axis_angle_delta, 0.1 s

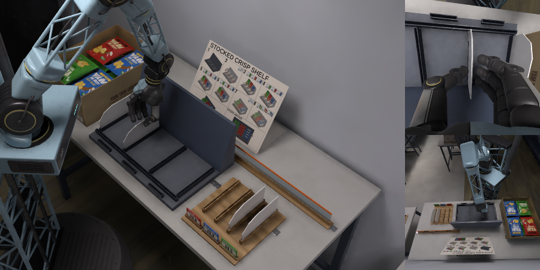R 385 275 100, -26 -10 -96, -72 69 12, 16, tips 0 -21 176, 30 18 178, 0 18 178, -30 18 178. Base. Camera 671 -1133 1472, -3 70 -72, 100 4 0

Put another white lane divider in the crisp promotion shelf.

position: 1.1 -0.9 2.5; rotation: -0.22 0.97 -0.13 0.2; thumb: 0.0 0.0 0.0; index: 0.0 0.0 0.0; ring: 0.0 0.0 0.0
